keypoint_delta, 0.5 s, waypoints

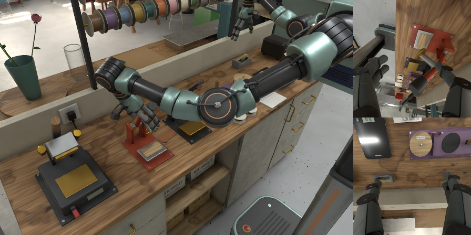R 367 537 1368, 0 100 0, -76 0 -65, 126, tips 0 -75 146, 12 74 147, -12 74 147. L -112 587 692, 30 93 22, -76 10 64, 100, tips 0 59 145, 12 -58 146, -12 -58 147. Camera 843, 1 64 77, 100 -1 0

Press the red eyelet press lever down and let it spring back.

R500499500 L534508535434513438492508537t500500500i500500500m500500500
